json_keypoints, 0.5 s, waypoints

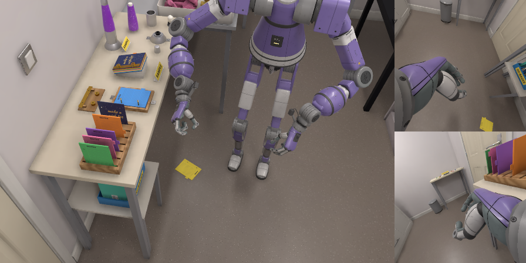R 552 -240 886, 44 70 -57, 88 -47 9, 18, tips 17 24 107, 17 70 108, 6 43 74, -10 40 66. L 401 106 759, -7 -68 -73, -87 -31 38, 18, tips 15 -30 124, 23 -63 126, 6 -63 125, -10 -40 66. Base. Camera 1436 68 2012, -61 -19 -77, -32 95 2
{"right": {"points": [499.9, -323.3, 954.3, 535.5, -230.6, 884.4, 568.8, -248.6, 887.8], "thumb": [16.6, 23.8, 106.7], "index": [16.8, 70.1, 108.2], "middle": [6.2, 43.4, 74.0], "ring": [-9.7, 40.2, 66.0]}, "left": {"points": [409.2, 188.6, 846.1, 384.0, 100.5, 766.3, 417.1, 112.5, 751.7], "thumb": [14.7, -30.0, 124.3], "index": [23.3, -63.1, 125.7], "middle": [6.2, -63.1, 125.4], "ring": [-9.9, -40.1, 66.3]}, "base": [0.0, 0.0, 0.000]}

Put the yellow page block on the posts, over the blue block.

{"right": {"points": [450.2, -257.0, 869.3, 469.5, -198.4, 764.6, 504.3, -195.1, 779.9], "thumb": [16.4, 23.7, 106.7], "index": [16.5, 70.2, 108.2], "middle": [5.7, 43.5, 74.2], "ring": [-9.7, 39.9, 66.6]}, "left": {"points": [409.2, 188.6, 846.0, 384.0, 100.5, 766.3, 417.1, 112.5, 751.7], "thumb": [14.8, -29.9, 124.3], "index": [23.3, -63.2, 125.7], "middle": [6.1, -62.9, 125.4], "ring": [-9.9, -40.1, 66.4]}}
